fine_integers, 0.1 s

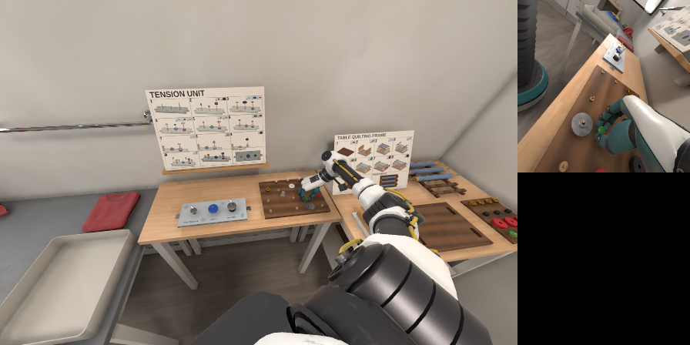R 353 -568 828, 0 0 -100, 57 82 0, 8, tips 16 34 125, 23 57 126, 6 58 125, -10 40 62, -21 39 56. Base. Head -37 41. Camera 68 -57 1483, 59 -45 -67, -60 -80 1
35295,-56819,82817,9471,29951,42,835,1573,3430,12463,2347,5749,12558,573,5780,12526,-1001,3977,6197,-2081,3919,5612,0,0,0,-6417,7193

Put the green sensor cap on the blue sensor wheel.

35352,-56691,84203,9466,29949,38,0,1650,4157,12247,2254,5283,12381,562,5339,12347,-1001,3977,5897,-2024,3996,5436,8,14,5,-6415,7193
